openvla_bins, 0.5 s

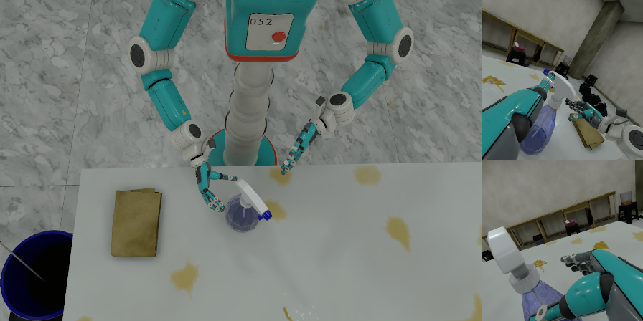R -31 76 804, 86 47 22, -38 86 -35, 63, tips 10 -8 81, 14 67 83, 3 70 83, -8 70 80, -19 69 67. L 80 -42 772, -99 1 11, 2 -96 28, 18, tips 36 -69 49, 18 -93 66, 3 -101 67, -11 -96 64, -26 -81 56. Camera 964, 6 -35 -93

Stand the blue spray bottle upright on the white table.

106 118 123 142 103 142 255 128 128 128 128 128 128 128 128 128 128 128 128 128 128 128 128 128 128 128 128 128 72 128 128 128 128 128 128 128 128 128 128 128 128 128 128 128
